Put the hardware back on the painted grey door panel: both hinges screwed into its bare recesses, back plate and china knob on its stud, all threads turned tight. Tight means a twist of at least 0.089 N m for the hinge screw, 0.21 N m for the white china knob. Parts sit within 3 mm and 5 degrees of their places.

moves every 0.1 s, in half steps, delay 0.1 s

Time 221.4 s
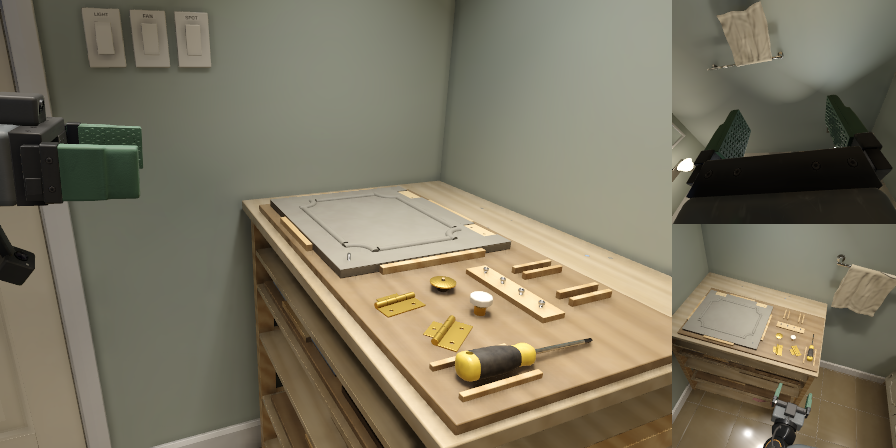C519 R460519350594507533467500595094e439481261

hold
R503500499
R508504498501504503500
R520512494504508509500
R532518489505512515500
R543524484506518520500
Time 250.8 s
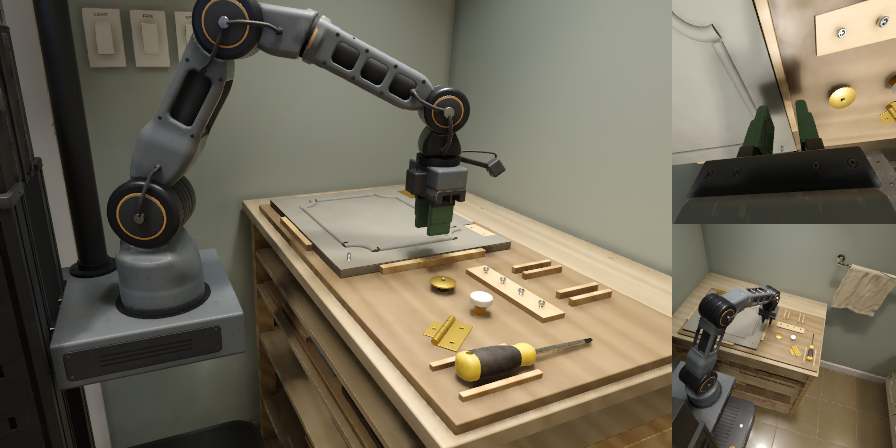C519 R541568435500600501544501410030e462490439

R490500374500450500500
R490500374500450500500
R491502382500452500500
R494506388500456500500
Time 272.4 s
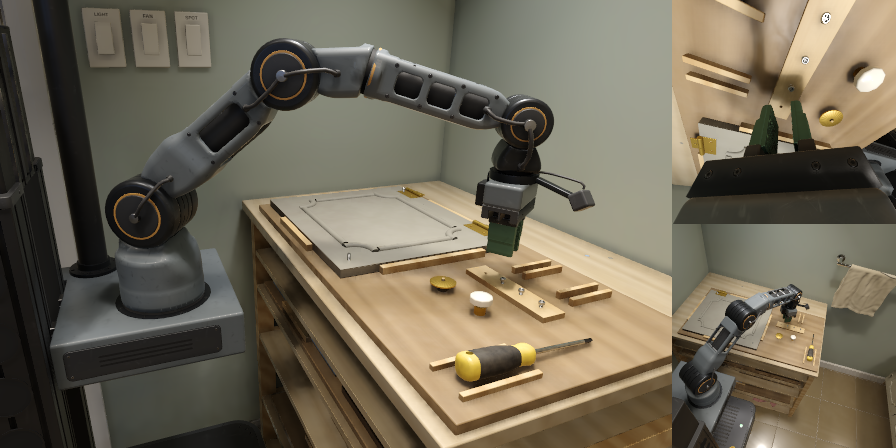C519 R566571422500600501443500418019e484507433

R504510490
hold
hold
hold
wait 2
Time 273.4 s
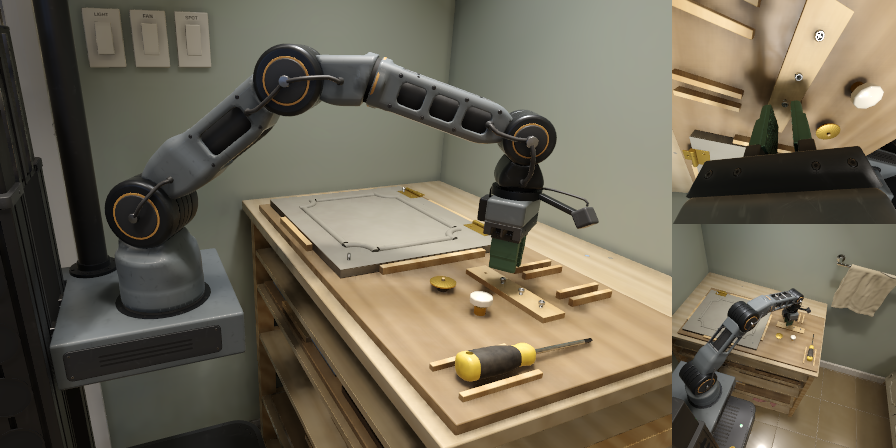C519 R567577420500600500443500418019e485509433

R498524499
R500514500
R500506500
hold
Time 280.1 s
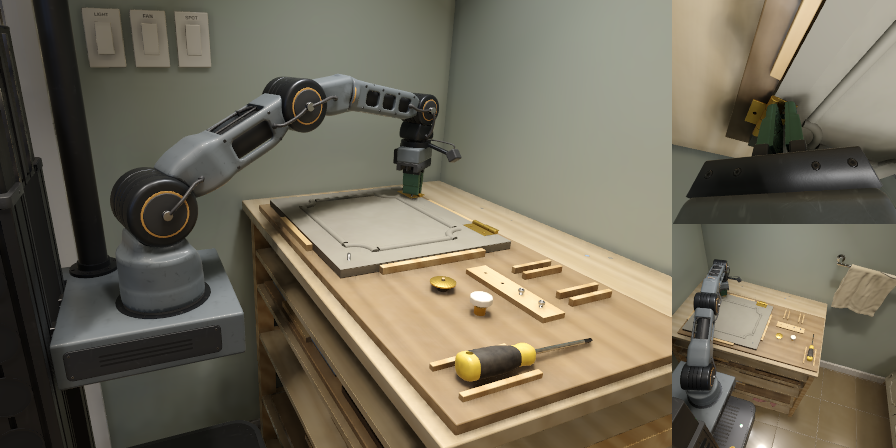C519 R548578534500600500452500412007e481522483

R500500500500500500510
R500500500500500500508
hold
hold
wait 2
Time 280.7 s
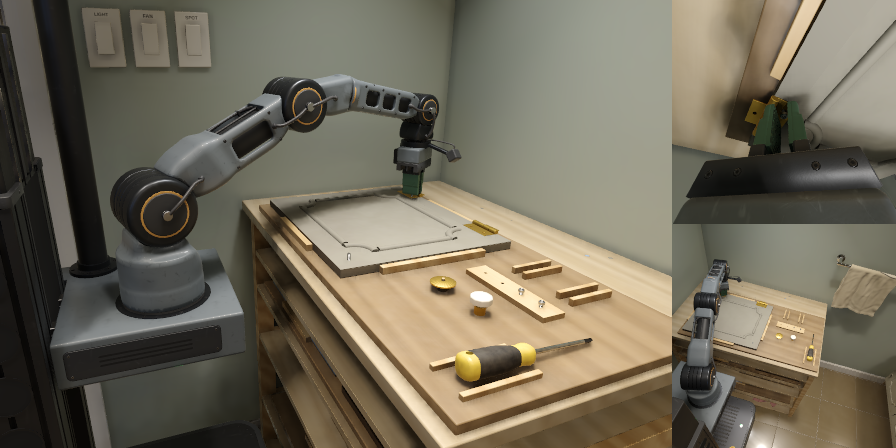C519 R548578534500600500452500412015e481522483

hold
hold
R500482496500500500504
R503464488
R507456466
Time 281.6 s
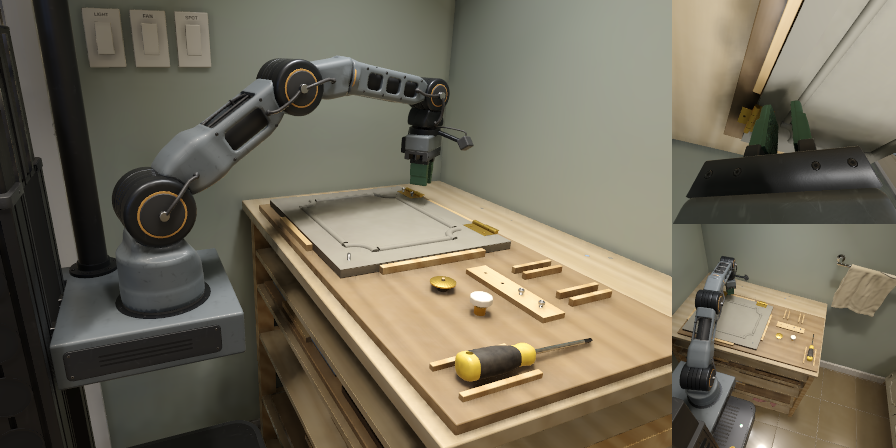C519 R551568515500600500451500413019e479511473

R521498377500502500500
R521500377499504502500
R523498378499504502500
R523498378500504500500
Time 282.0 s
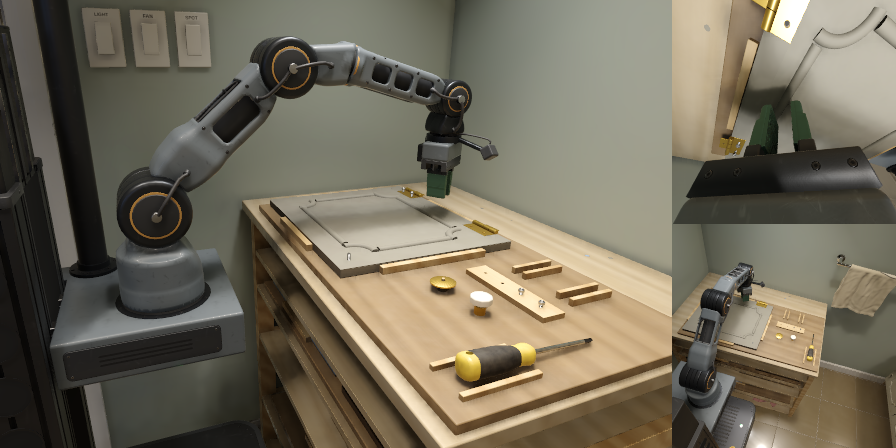C519 R556568488500600500449500414019e478504460

R523498375500504500500
R523498375498504499500
R523500378498506499500
R523500378
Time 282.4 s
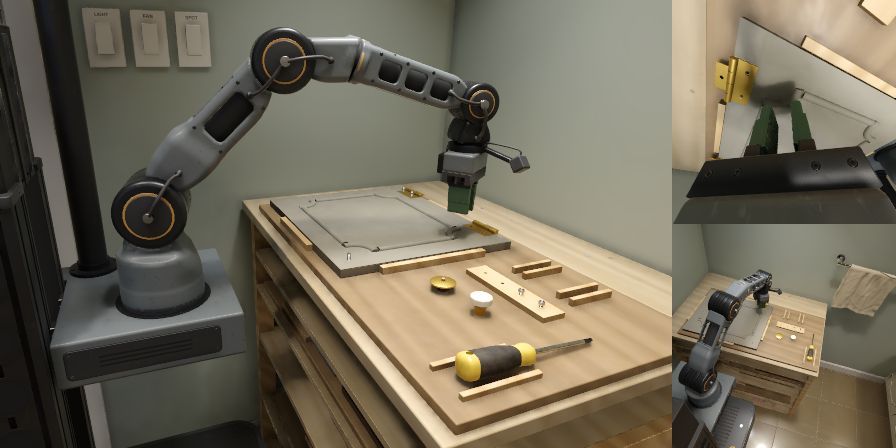C519 R561567461500600500446500416019e479503449

R523500378500504500500
R523500378500504500500
R523500378500504500500
R523502383499504502500
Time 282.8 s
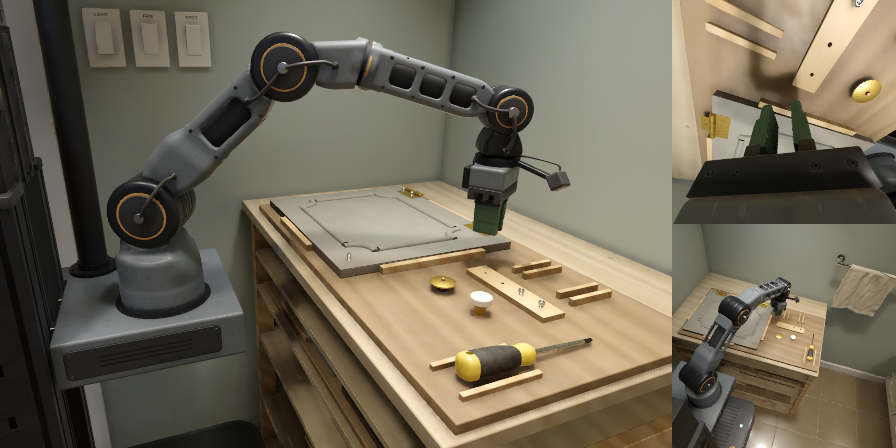C519 R566567434500600501444501417019e483506438

R519506397
R516512413498502499500
R512516435
R509518459
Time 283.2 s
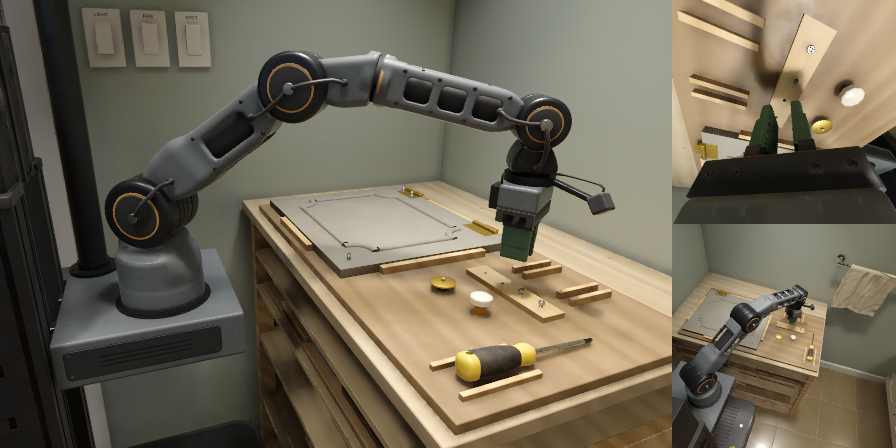C519 R570570415500600500443500418019e487512430

R505516477
R502510489
hold
hold
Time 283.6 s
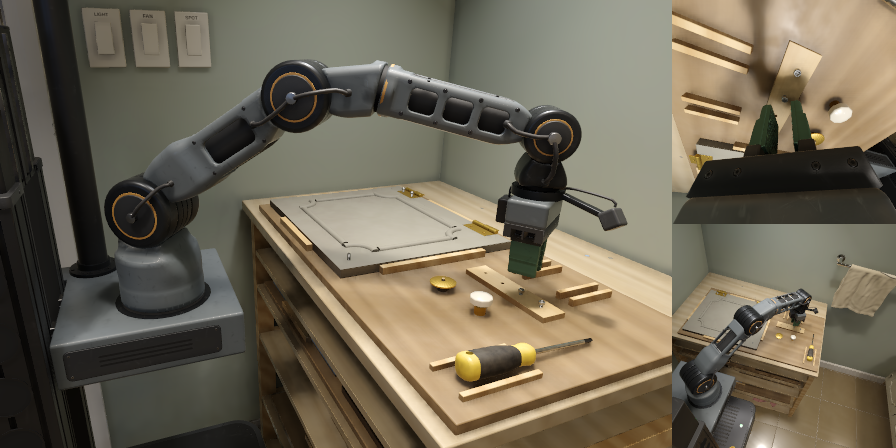C519 R570572411500600500443500418019e488514429

hold
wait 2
R500512500
R500524500
R498532499
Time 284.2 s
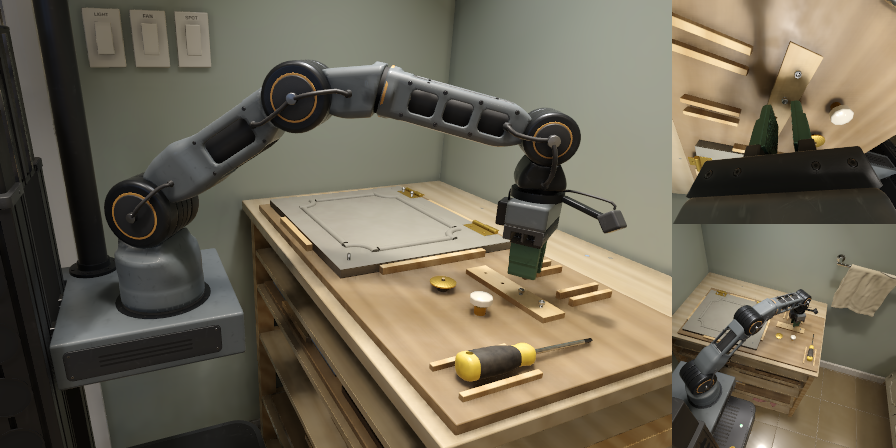C519 R570575411500600500443500418019e489514429

R499532497
R499524497
R500514500
hold
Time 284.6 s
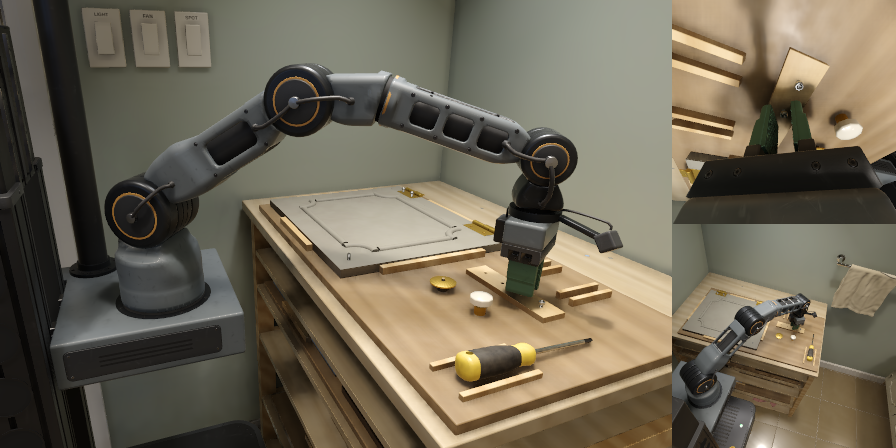C519 R570580411500600500443500418019e489515428

hold
R500500500
hold
R500500500500500500480
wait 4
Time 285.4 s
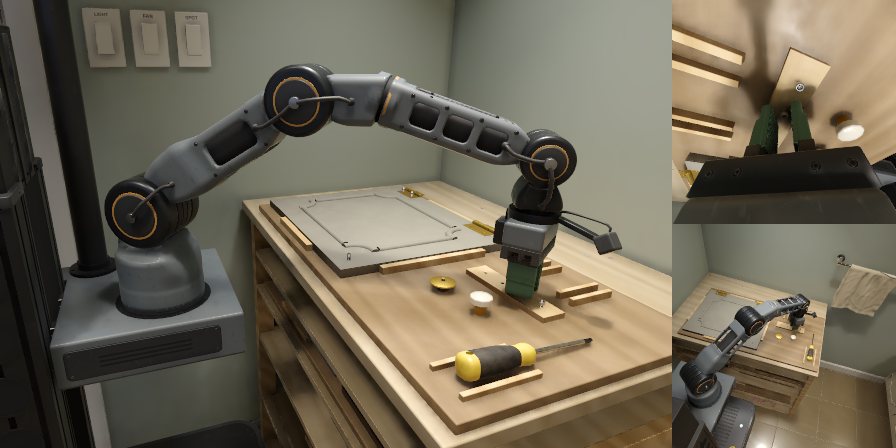C519 R570580411500600500443500418013e489515428

hold
hold
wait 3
R500492500
R500482500
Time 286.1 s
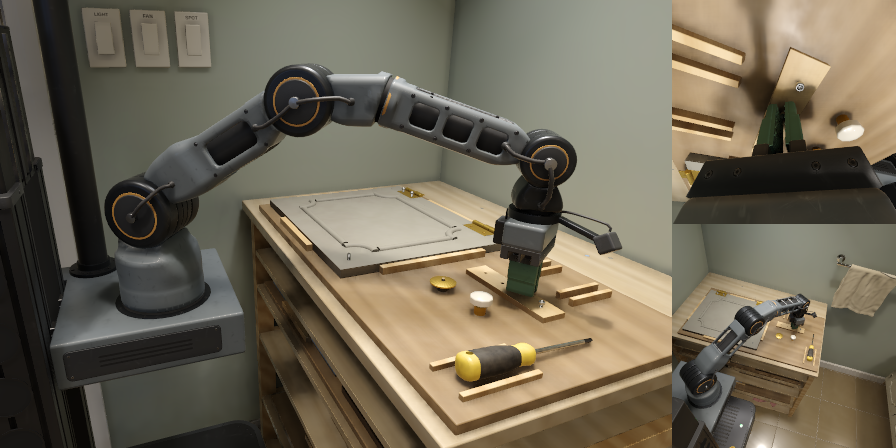C519 R570580411500600500443500418007e489515428

R500468504500498500500
R501458514500496500500
R501458536500486500500
R501462559500476500500
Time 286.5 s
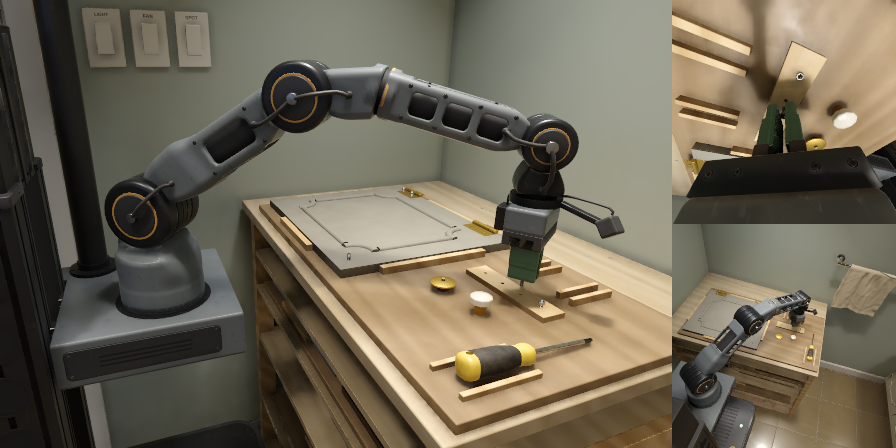C519 R570572413500600500445500417007e488513430

R499474589500466500500
R499488609502458501500
R501496620502452501500
R500498622500452500500
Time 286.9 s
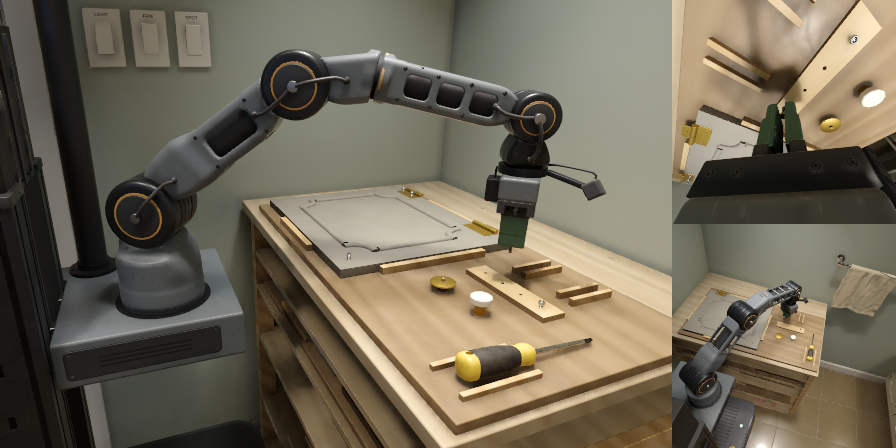C519 R570568434500600500470500404007e487510440

R499498624500452500500
R499498624502452501500
R500502615502456501500
R499506605500460500500
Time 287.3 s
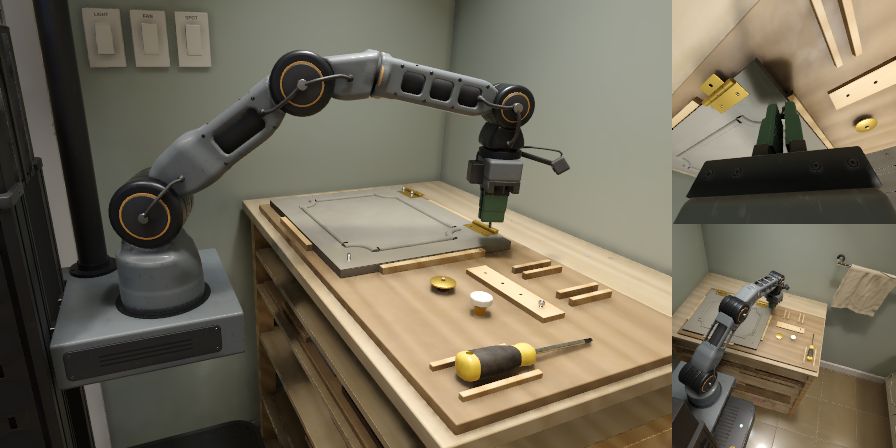C519 R570567461500600500507500400007e487512451

R499510586501470498500
R500516568503480499500
R500516542
R500516526500498500500
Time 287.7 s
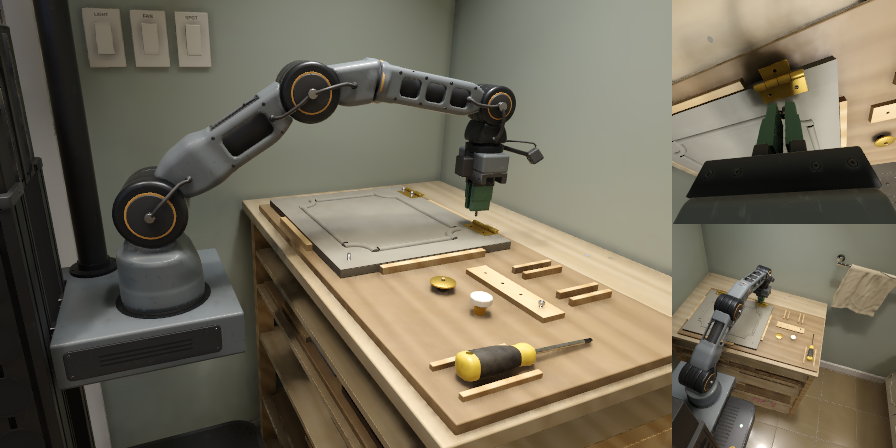C519 R570570478500600500527500404007e489516458

R500508512
hold
hold
hold
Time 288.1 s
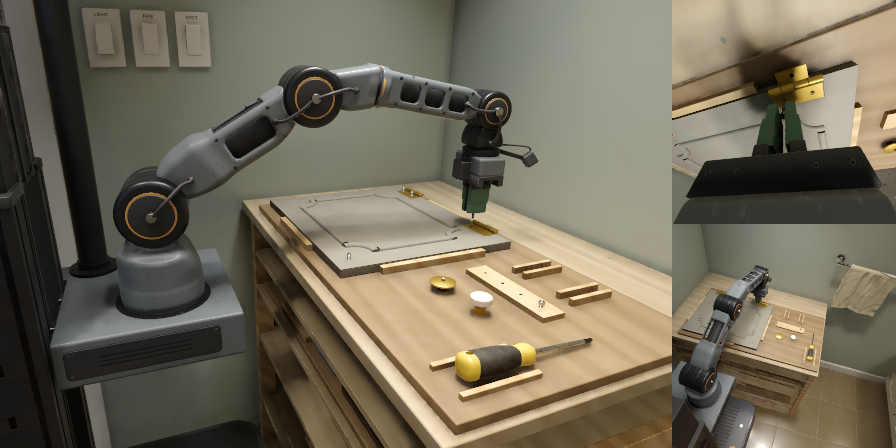C519 R570572481500600500527500404007e489516459

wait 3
R500508500
R500516500
R498518499
R498516499
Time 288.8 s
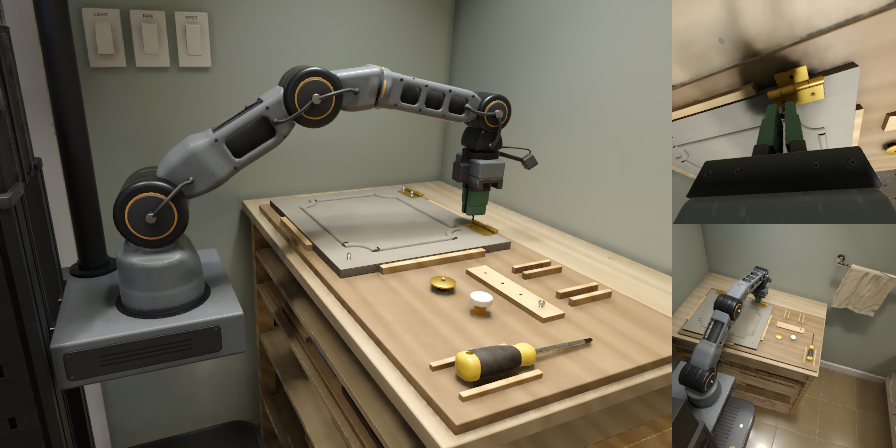C519 R570574481500600500527500404007e489516459

R500514500
R500512500
R499508502
R500504500
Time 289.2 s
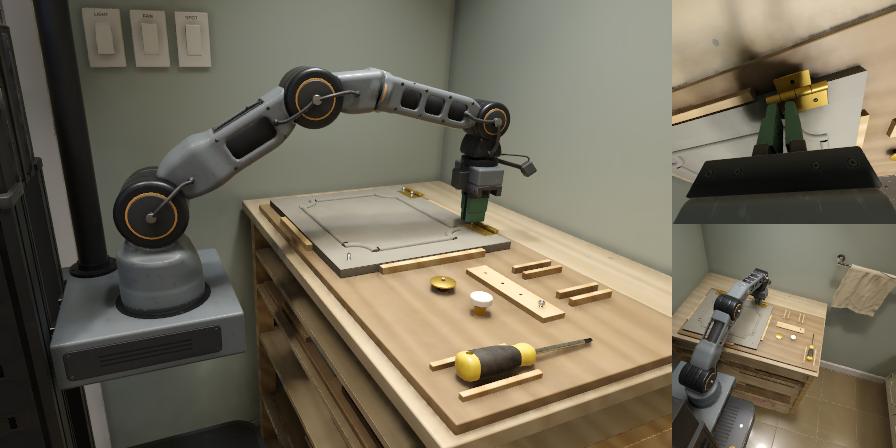C519 R570577481500600500527500404007e489517459

hold
hold
R500500500
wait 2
R500502500
R500504500500506500500
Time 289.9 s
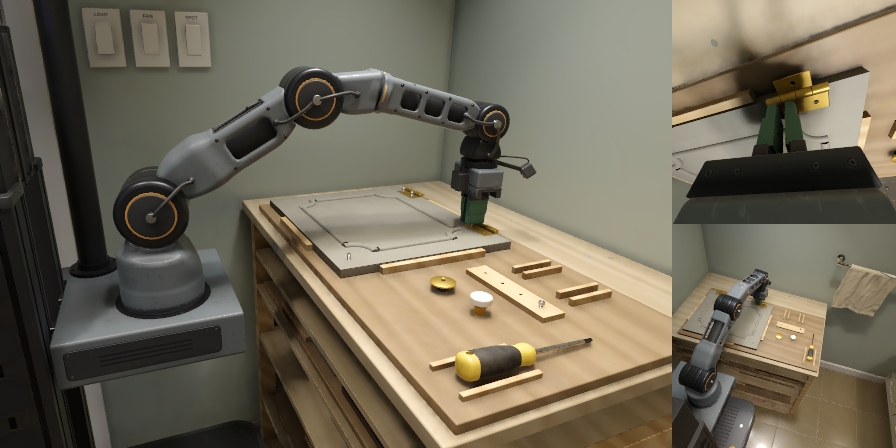C519 R570577481500600500527500404007e489517459

R500502500500542500500
R500502500500582500500
R500502500498598499500
R500502500497600501500
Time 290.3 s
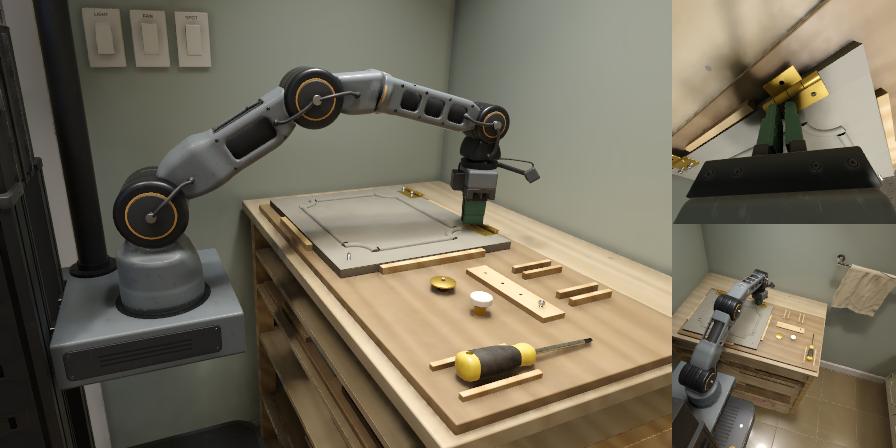C519 R570578481500600500477500403007e489517459

R500502500500602500500
R502502501500594500500
R500502500500558500500
R500502500500520500500
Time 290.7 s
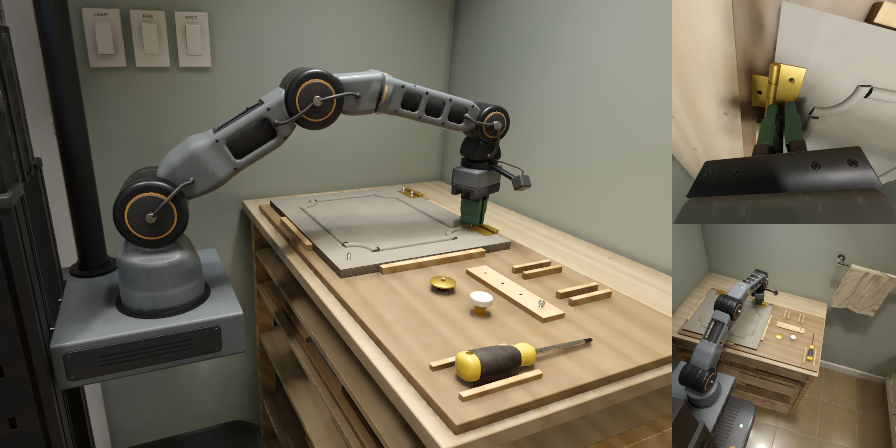C519 R570578481500600500424500435007e489517459

hold
hold
R500502500500498500510
R500502500500498500509
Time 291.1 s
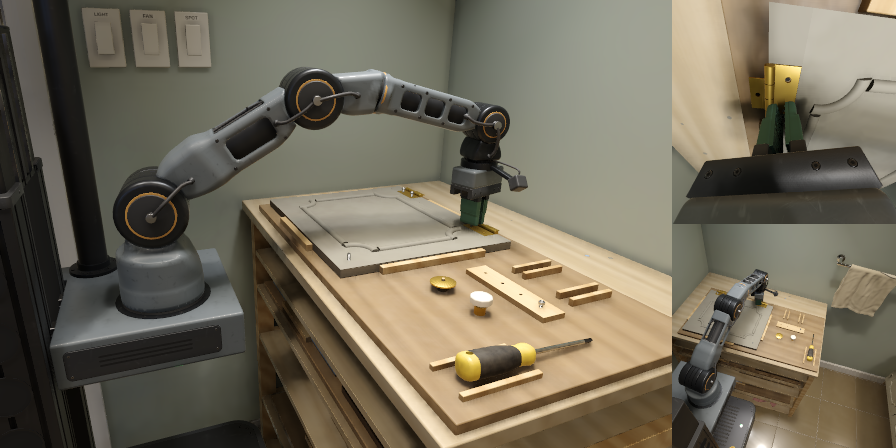C519 R570578481500600500423500437007e489517459

hold
hold
hold
hold
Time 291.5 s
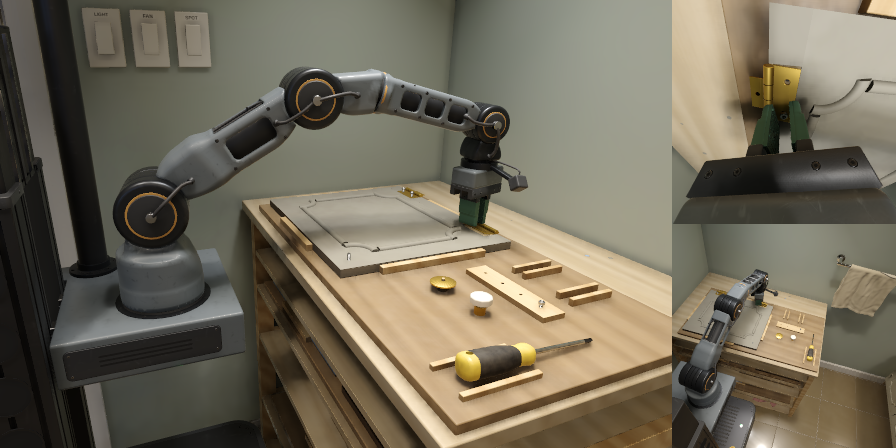C519 R570578481500600500423500436016e489517459

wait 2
R501482498500500500504
R501466491
R503458469500496500500
R505462447500494500500
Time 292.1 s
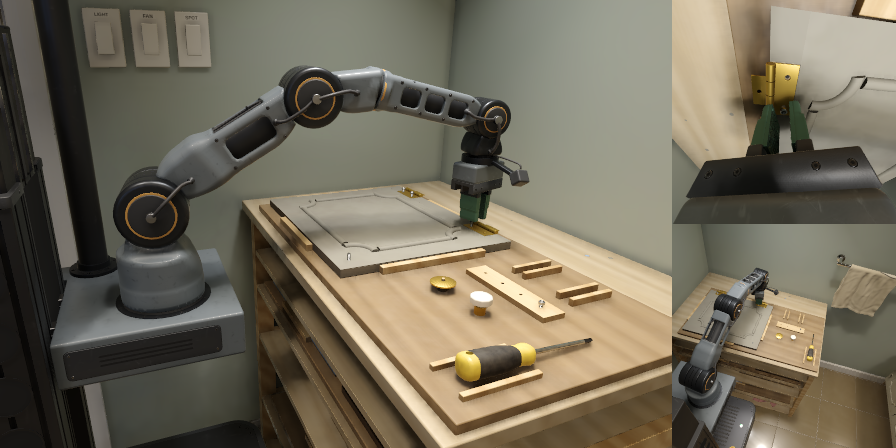C519 R570573479500600500423500436019e489515457

R505472419500492500500
R504484397500488500500
R506494387500488500500
R507498382500488500500
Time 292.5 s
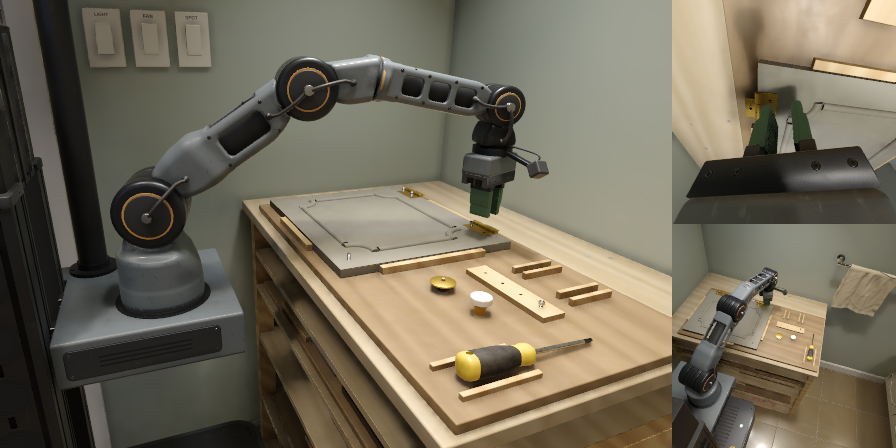C519 R571568460500600500428500431020e488512448

R506500379499488502500
R507498378499488502500
R507498378500488500500
R508500380500488500500
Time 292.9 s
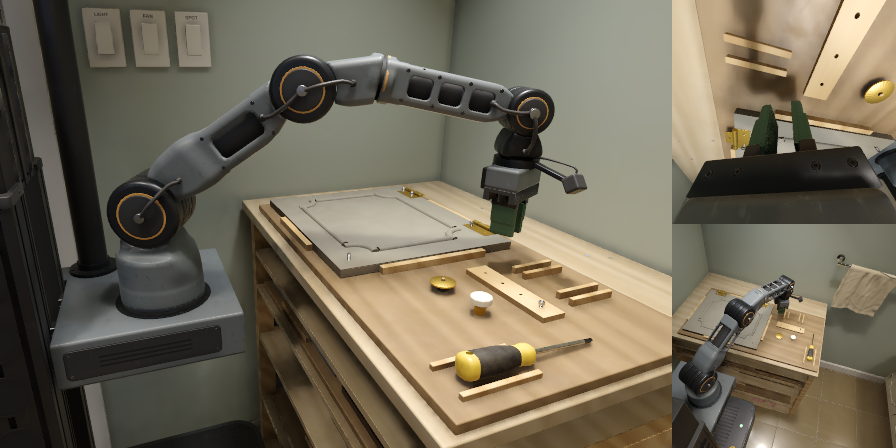C519 R573567434500600500435500424020e489513437

R507502389500488500500
R505506400500490500500
R503512419498492499500
R504516439
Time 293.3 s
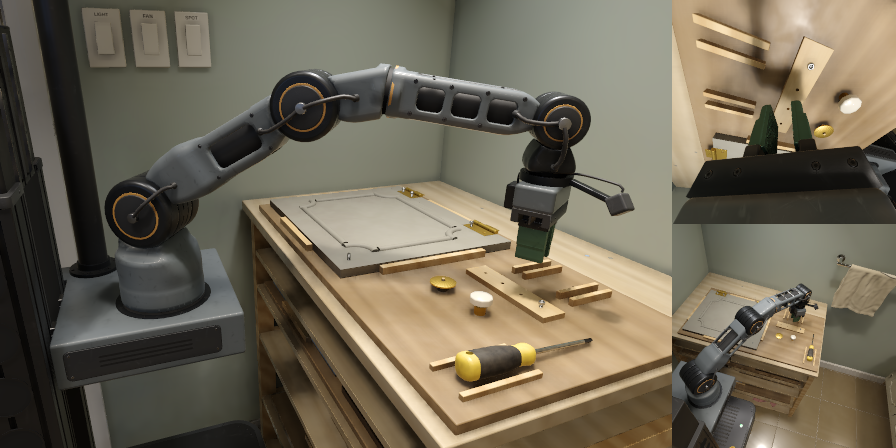C519 R574568410500600500441500419020e492519427

R502518462500498500500
R500516477
R501508491
R501502498
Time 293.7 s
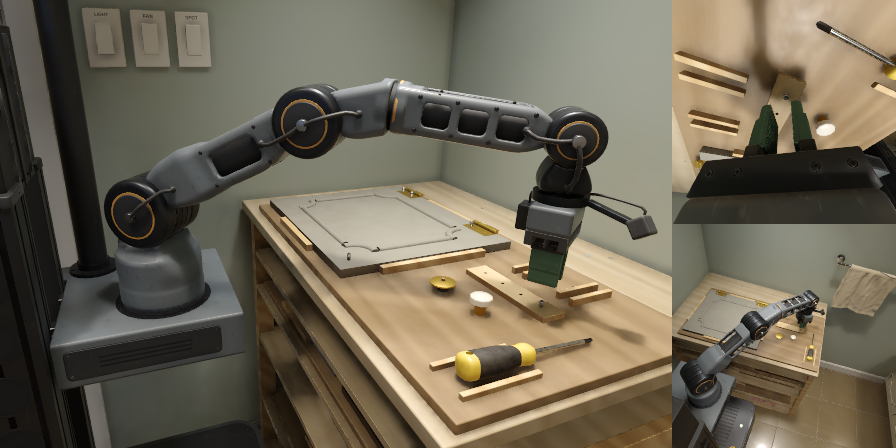C519 R574572402500600500443500418020e493522424

hold
hold
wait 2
R500514500
R498526499
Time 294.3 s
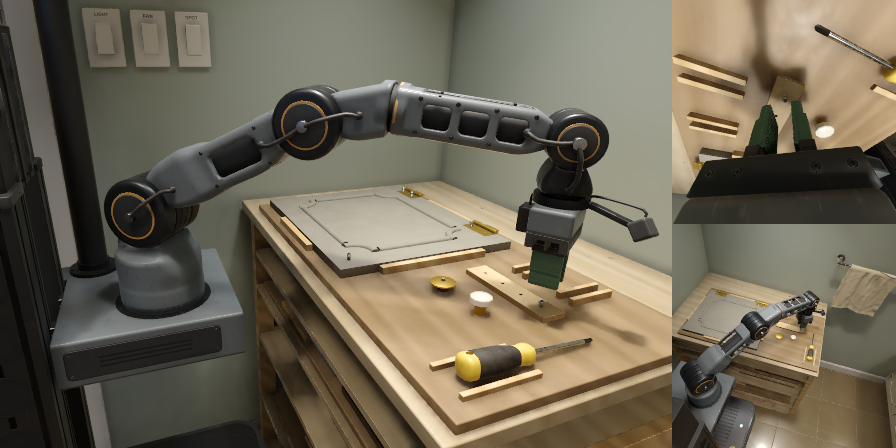C519 R574573402500600500443500418020e493522424

R499532497
R499530497
R500524500
R500514500
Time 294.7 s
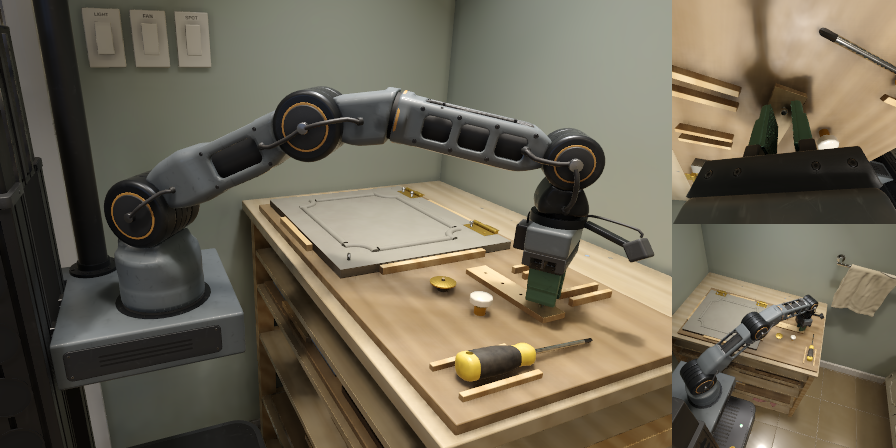C519 R574579402500600500442500418020e493523424

hold
hold
hold
R500500500500500500480
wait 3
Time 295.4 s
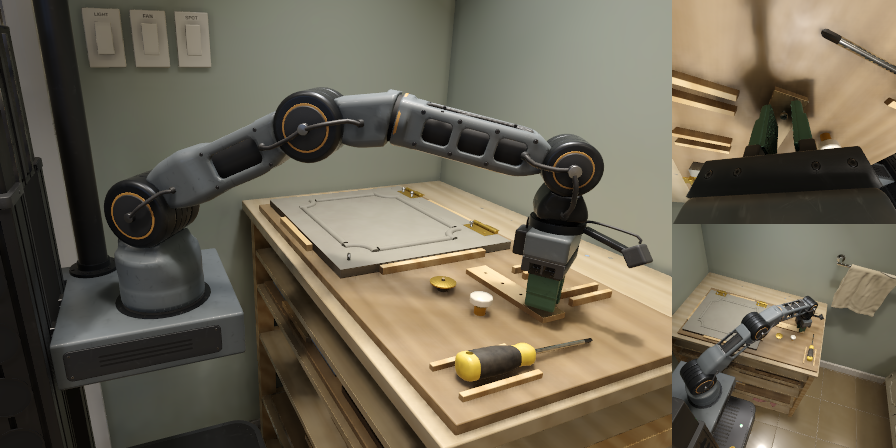C519 R574580402500600500442500418017e493523424

hold
hold
hold
hold
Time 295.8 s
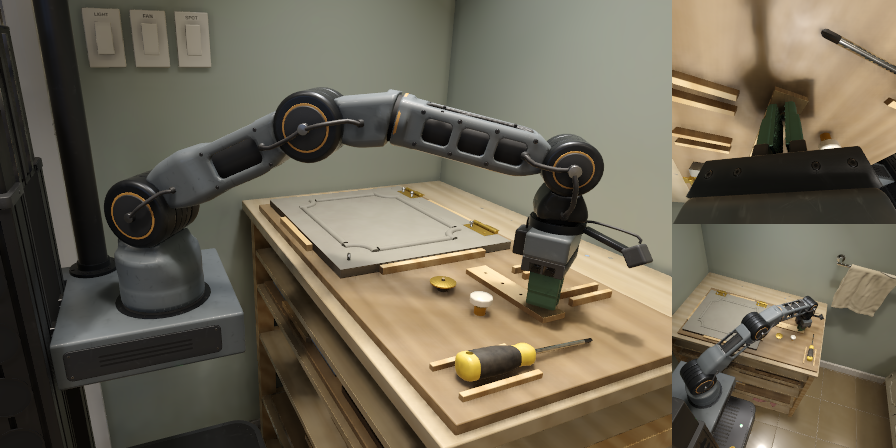C519 R574580402500600500442500418007e493523424

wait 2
R500492500
R499482502
R500468504500498500500
R501458514500496500500
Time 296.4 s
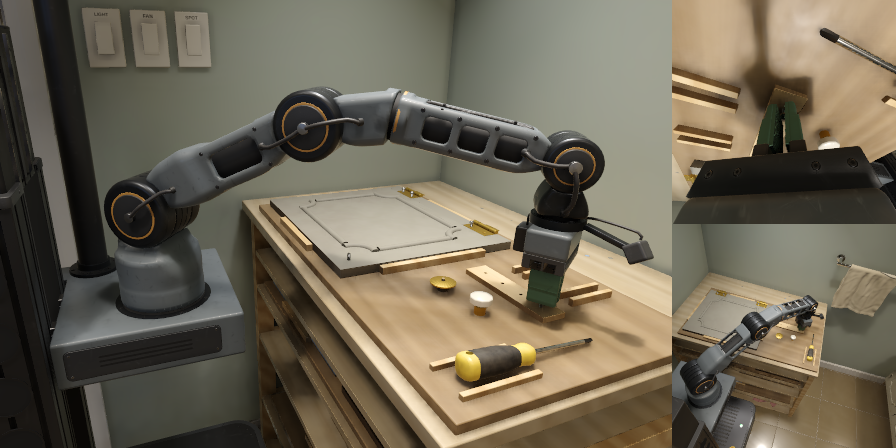C519 R574577402500600500443500418007e493522424

R501458536500488500500
R500462561500478500500
R499474589500468500500
R499488609500460500500
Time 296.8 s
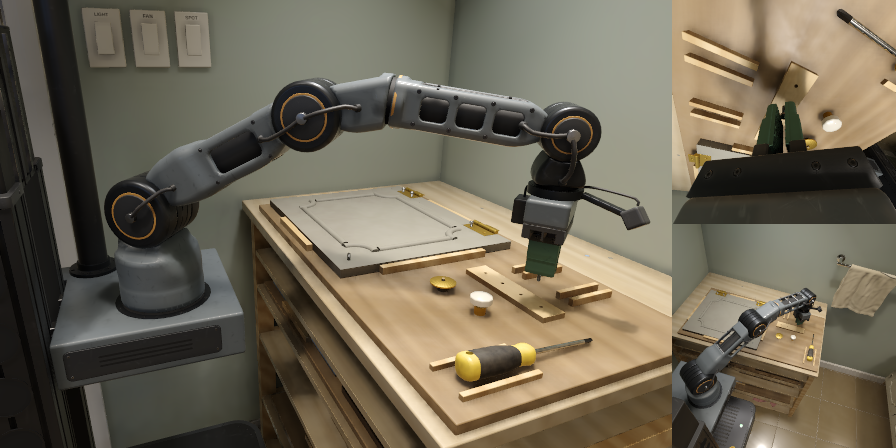C519 R574569412500600500453500412007e491517430

R499496619500456500500
R500498622500456500500
R500498622502456501500
R499498624502456501500
